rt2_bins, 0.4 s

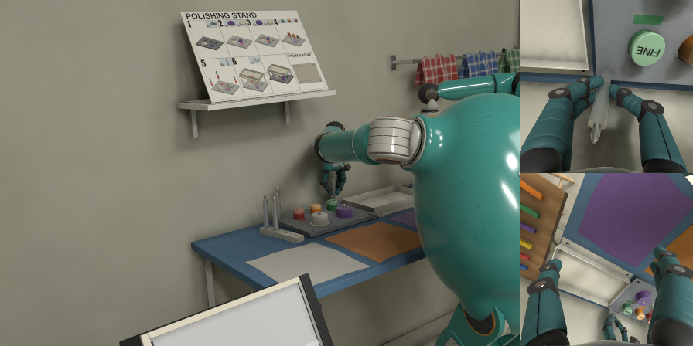R 463 -180 181, 0 0 -100, -73 68 1, 126, tips 0 -75 146, 12 74 147, -12 74 147. L 688 81 71, 19 -2 -98, -19 98 -6, 6, tips 0 11 145, 12 -12 146, -12 -13 146. Base. Camera -974 928 558, 93 -31 -21, -33 -94 -7

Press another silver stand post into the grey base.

0 128 128 128 128 128 128 0 128 128 128 128 128 128 128 128 128 128 127 126 128 128 128 255 128 128 128 128 128 128 128 128 128 128 128 128
